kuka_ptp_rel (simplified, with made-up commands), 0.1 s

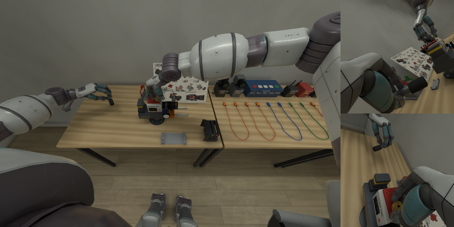R joints 102 21 -109 109 66 -46 44, 556 156 223, -4 -7 -100, 56 82 -8, 19, tips 20 38 153, 34 76 154, 9 78 154. L joints 10 71 -19 82 159 -52 -103, 590 514 156, 40 -50 -77, -47 61 -64, 14, tips 22 -39 153, 34 -73 155, 9 -74 154. Torso joints 568. Base. Head 8 54. Camera 101 9 718, 58 8 -81, 14 -99 0

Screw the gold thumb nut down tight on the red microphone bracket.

R: PTP_REL {A1 -0.52, A2 -0.65, A3 0.79, A4 0.95, A5 -3.31, A6 -5.54, A7 10.34}
R: GRIP(3.8)
L: PTP_REL {A1 0.03, A2 0.09, A3 0.05, A4 0.20, A5 0.00, A6 0.15, A7 0.05}
L: GRIP(0.0)
